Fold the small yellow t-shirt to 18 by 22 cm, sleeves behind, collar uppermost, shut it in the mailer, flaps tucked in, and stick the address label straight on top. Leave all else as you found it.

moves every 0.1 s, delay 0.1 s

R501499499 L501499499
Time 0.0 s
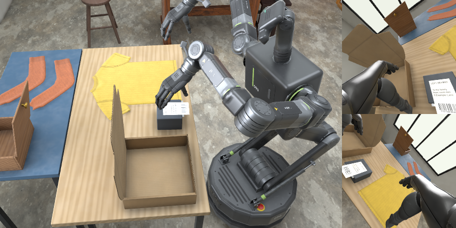C547 R512703560500600500408500460096t515488623i521606624m504606625r487607622l472604602e584676626 L505719474500600500592500540096t515512623i521394624m504394625r487393622l472396602e567685416

B501497498
B503490492
B505480485
R499500503 B507469477
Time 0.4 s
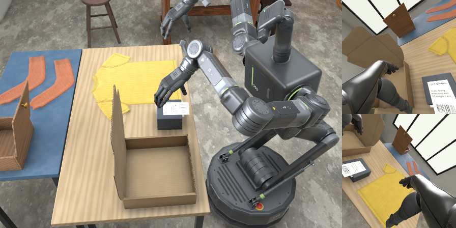C547 R511702565500600501407500462096t515488623i521606624m504606625r487607622l472604602e584676630 L502719479500600500592500538096t515512623i521394624m504394625r487393622l472396602e562685421

B509460471
B510453465
B511448461
B512445459
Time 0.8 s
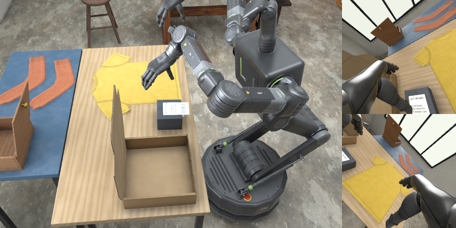C547 R506703590501600500405501470096t515488623i521606624m504606625r487607622l472604602e585676645 L489719505500600500595500530096t515512623i521394624m504394625r487393622l472396602e547685437

B512443458
B512442457
B512444459
B511449462
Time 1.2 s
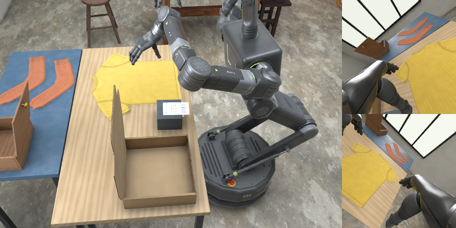C547 R502703630501600500401501484096t515488623i521606624m504606625r487607622l472604602e589676676 L473719549500600500599500516096t515512623i521394624m504394625r487393622l472396602e520685477

B510455466
B509462471
B507471478
B504481486
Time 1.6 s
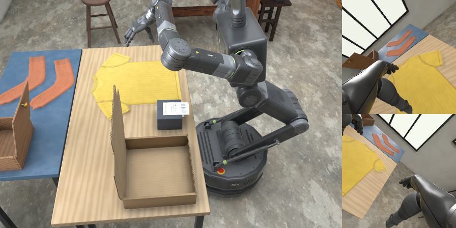C547 R504703655501600500400501493096t515488623i521606624m504606625r487607622l472604602e594676692 L467719576500600500600500507096t515512623i521394624m504394625r487393622l472396602e507685500

B502490493
hold
hold
hold
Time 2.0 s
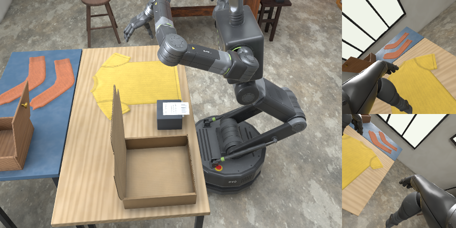C547 R504703657500600500400500494096t515488623i521606624m504606625r487607622l472604602e595675695 L467719579500600500600500506096t515512623i521394624m504394625r487393622l472396602e506685503

hold
hold
hold
hold
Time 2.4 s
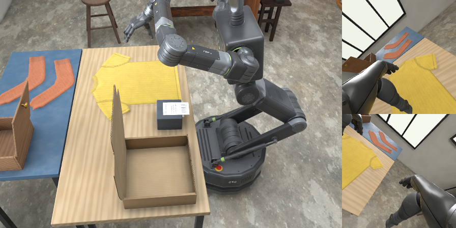C547 R504703658501600500400501494096t515488623i521606624m504606625r487607622l472604602e595676695 L467719580500600500600500506096t515512623i521394624m504394625r487393622l472396602e505685504

hold
hold
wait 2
L501500499
R501499499e500498502 Le501498501
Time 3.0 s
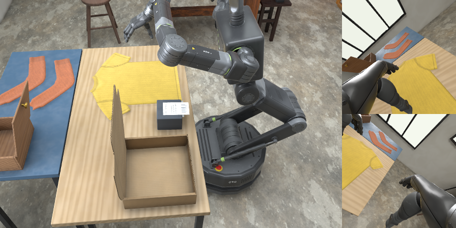C547 R504703658501600500400501494096t515488623i521606624m504606625r487607622l472604602e595676695 L467719580500600500600500506096t515512623i521394624m504394625r487393622l472396602e505685504

Re501495502
R501500499e501492503 L501499499e502494500
Re501491503 L501501499e502494500
R500500499e501489504 Le503492500
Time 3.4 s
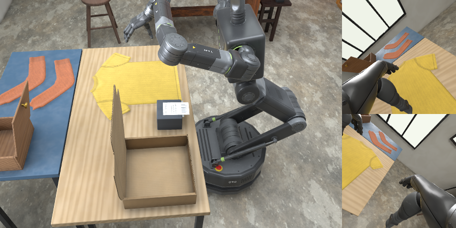C547 R504703658501600500400501494096t515488623i521606624m504606625r487607622l472604602e595673696 L467719580500600500600500506096t515512623i521394624m504394625r487393622l472396602e506683503

Re501488504 Le503492500
Re501486504 Le503490500
Re501485504 Le504490500
Re501484504 Le504489501
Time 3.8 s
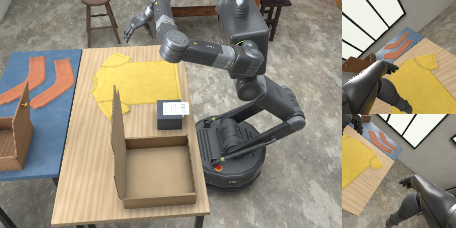C547 R504703658501600500400501494096t515488623i521606624m504606625r487607622l472604602e596667697 L467719580500600500600500506096t515512623i521394624m504394625r487393622l472396602e508679503

Re501483504 Le504489501
Re501483505 Le504488501
Re500482505 Le504488501
Re499482505 Le504487501
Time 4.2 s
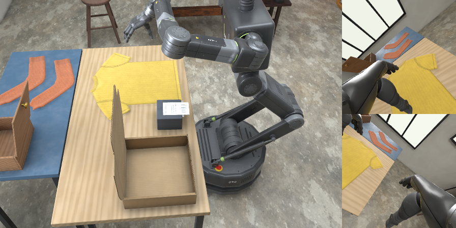C547 R504703658501600500400501494096t515488623i521606624m504606625r487607622l472604602e596660699 L467719580500600500600500506096t515512623i521394624m504394625r487393622l472396602e509674503

Re499481504 Le503487501
Re499482504 Le503488502
Re498482504 Le503489502
Re498482504 Le502488502
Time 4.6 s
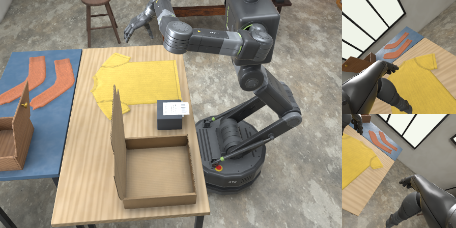C547 R504703658501600500400501494096t515488623i521606624m504606625r487607622l472604602e595652701 L467719580500600500600500506096t515512623i521394624m504394625r487393622l472396602e511669503

Re497482504 Le502487502
R501499498e497483504 Le502487502
Re497484504 Le502488502
Re496485503 L501499499e501490502
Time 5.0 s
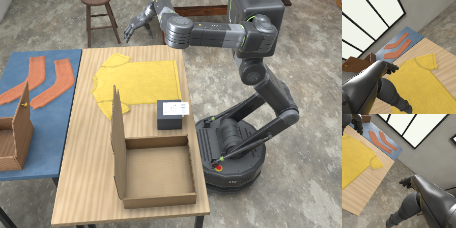C547 R504703658501600500400501494096t515488623i521606624m504606625r487607622l472604602e594645702 L467719580500600500600500506096t515512623i521394624m504394625r487393622l472396602e512664504

R500498499e497487503 Le501491502
Re497490502 Le501492502
Re498492502 L500499499e500493502
Re498493502 L500498499e500494502
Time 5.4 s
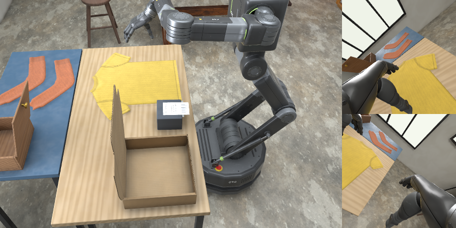C547 R504703658501600500400501494096t515488623i521606624m504606625r487607622l472604602e592640704 L467719580500600500600500506096t515512623i521394624m504394625r487393622l472396602e512660504

R501498498 Le500494502
hold
Re500497500 Le500499501
hold
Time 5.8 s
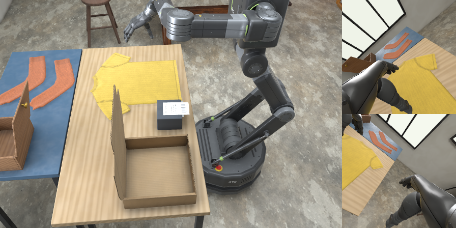C547 R504703658501600500400501494096t515488623i521606624m504606625r487607622l472604602e591639704 L467719580500600500600500506096t515512623i521394624m504394625r487393622l472396602e512659504

hold
hold
B501500500
B510499500
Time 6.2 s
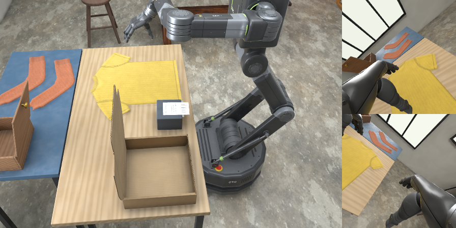C547 R504703658501600500400500494096t515488623i521606624m504606625r487607622l472604602e591639704 L467719580500600500600500506096t515512623i521394624m504394625r487393622l472396602e512659504

R500498499 B524497500
B535496499
B536497499
B528498500
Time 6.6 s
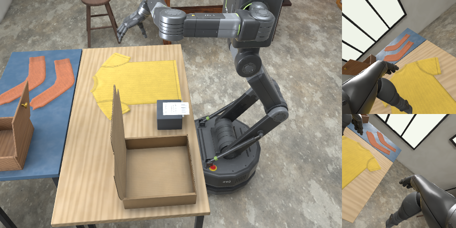C547 R491703659501600500400501495096t515488623i521606624m504606625r487607622l472604602e578639705 L453719581500600500600500506096t515512623i521394624m504394625r487393622l472396602e499659505

hold
hold
hold
hold
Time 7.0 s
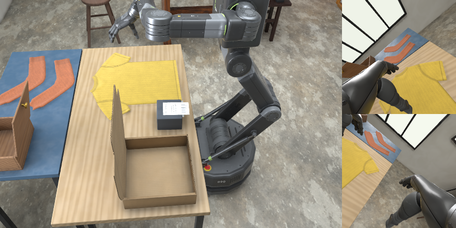C547 R490702658500600500400500495096t515488623i521606624m504606625r487607622l472604602e577637704 L452718580500600500600500506096t515512623i521394624m504394625r487393622l472396602e496658505

hold
hold
hold
hold
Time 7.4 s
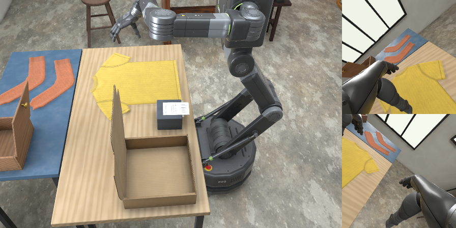C547 R488703659501600500400501495096t515488623i521606624m504606625r487607622l472604602e576639705 L451719581501600500600500506096t515512623i521394624m504394625r487393622l472396602e496659505

hold
hold
hold
R499502497t500505501i500495501m500494500r500495500l500496502 L499500496t500495501i500505501m500506500r500506500l500504502
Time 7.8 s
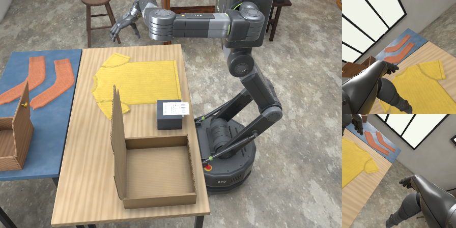C547 R489703659500600500400500495096t515488623i521606624m504606625r487607622l472604602e576638705 L451719580500600500600500506096t515512623i521394624m504394625r487393622l472396602e496659505

R497506494500499500500t500511501i500489501m500489500r500489500l500492504 L498500493t500489501i500511501m500511500r500511500l500508504
R497509491t500511501i500488501m500488500r500488500 L498500490t500489501i500512501m500512500r500512500
R497511489500498500500t500513500i500488500m500488500r500488500l500495502 L498500488t500488500i500512500m500512500r500512500l500505502
R497513487500498500500t500512500i500489500m500488500r500488500l501494503 L498500486t500488500i500511500m500512500r500512500l501506503
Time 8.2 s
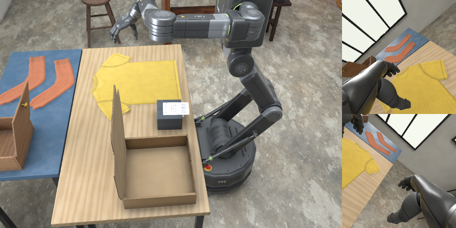C547 R487706656501600500400501493076t515501624i521592626m504593625r488593622l472596606e572643706 L450719577500600500600500506077t515499624i521408626m504407625r488407622l472404606e497659502

R496515485500498500500t500512500i500489500m500488500r500488500l501490503 L498500484t500488500i500511500m500512500r500512500l501510503
R496518483500497500500t500502500i500500499m500499500r500494500l500490502 L497500482t500498500i500499500m500501500r500506500l500510502
R495520481500497500500t500511500i500496500m500498500r500495500l500491501 L496501480t500489500i500505500m500502500r500505500l500509501
R495522478500497500500t500501500i500498500m500497500r500498500l500498500 L496502478t500499500i500502500m500503500r500502500l500502500
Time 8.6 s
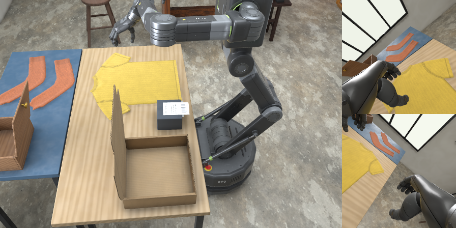C547 R485714649501600500401501489058t515511625i521584625m504585625r488582622l472584609e564657709 L449720570500600500600500506059t515489625i521415626m504415625r488418622l472416609e498660496

R496523476500496501500t500503500i500495500m500495500r500497500l500497500 L496503476t500497500i500504500m500505500r500503500l500503500e504498483
R496525474501496501500i500499500m500498500r500498500 L495504475m500501500
R496526472501496500500t501515498i500493499m500497499 L495504474t501485498i500508499m500503499
R497526469500496500500t500501500i500498500m500498500l500499500 L496506473t500499500i500502500m500502500l500501500
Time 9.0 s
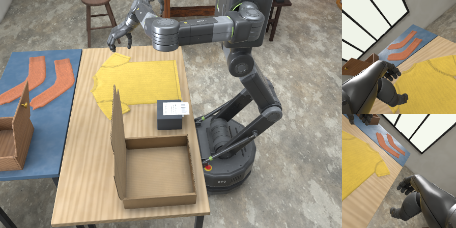C547 R483725639500600500401500484047t515517624i521579625m504580625r488579622l472581609e555684706 L446722560500600500600500506048t515483624i521421625m504419625r488421622l473419609e500660488

R498524469500495501500t500507499i500495500m500496500 L496506473t500493499i500505499m500504499
R499523468500495501500t499494501i500502501m500499501 L496507474t499506500i500498500m500501500
R500522468500495500500 L496508475
R501521467500495500500i500502500m500501500 L496508475
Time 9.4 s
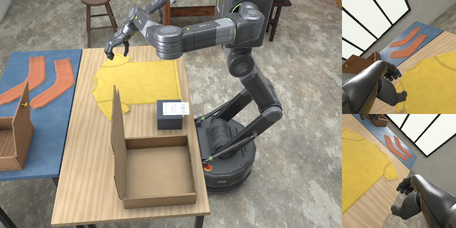C547 R482734628500600500403500477043t515519624i521577626m504578626r488579622l472581609e550697700 L445725551500600500600500506044t515481624i521423625m504422625r488421622l473419609e503662482

R501519468500495500500t500498500 L496509476e507502486
R502516467500495501500 L496509476
R503514466500495501500e487524476 L497510477
R504512465500495501500e488520475 L497510478
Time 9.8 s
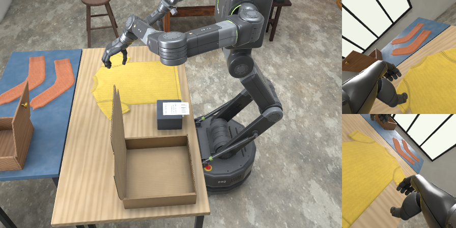C547 R482743613500600500405500470047t515516625i521578625m504578625r488579622l472581609e542713688 L442729541500600500600500506048t515484624i521422625m504422625r488421622l473419609e506663475

R505511464500494500500 L497512478
R507510464500494500500 L497512479
R508509463500494500500 L498511480
R510508463500493500500 L498512481
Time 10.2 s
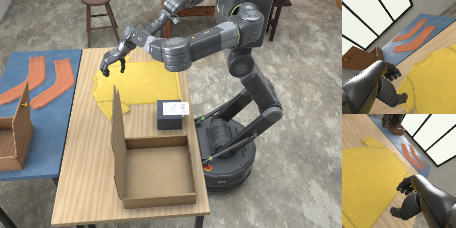C547 R484747598500600500408500462047t515516625i521578625m504578625r488579622l472581609e537721677 L441735532500600500600500506048t515484624i521422625m504422625r488421622l473419609e509666470

R511507462500493500500 L498512481
R513506461500494500500 L499513482
R513507461500494500500 L499513483
R514507461500493501500 L499513484
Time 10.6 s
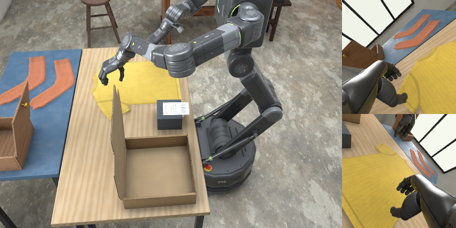C547 R489751582500600500412500453047t515516625i521578625m504578625r488579622l472581609e533728665 L439740524500600500600500506048t515484624i521422625m504422625r488421622l473419609e512669466

R514506461500493501500 L499514484
R514506462500494500500 L499514485
R515506462499494500500 L499514486
R516507462499494500500e495507472 L500514486e504504496
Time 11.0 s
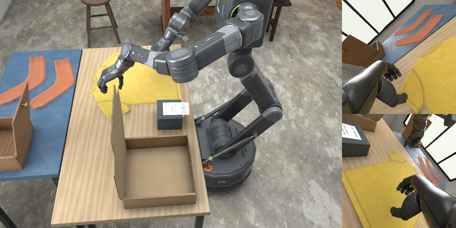C547 R494754566500600500416500445047t515516625i521578625m504578625r488579622l472581609e531733652 L438747518500600500600500506048t515484624i521422625m504422625r488421622l473419609e514672464

R515508464500494500500 L501514487
R514509466500494500500 L500514489
R515510466499495500500 L500516490
R515510469499497500500 L500516491
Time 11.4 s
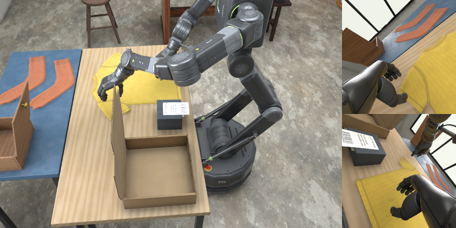C547 R499758551500600500421500439047t515516625i521578625m504578625r488579622l472581609e530735640 L438753513500600500600500506048t515484624i521422625m504422625r488421622l473419609e515675463

R514510472 L501516491
R513510476 L501516493
R513510478 L501515494
R512509481 L501514496
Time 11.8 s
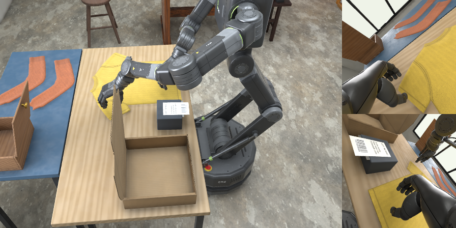C547 R505763540500600500422500438047t515516625i521578625m504578625r488579622l472581609e532738631 L438760509500600500600500506048t515484624i521422625m504422625r488421622l473419609e516679463

R511508484 L501512497
R509506487 L501510498e499503502
R508505488 L501508498
R507504491 L500506498
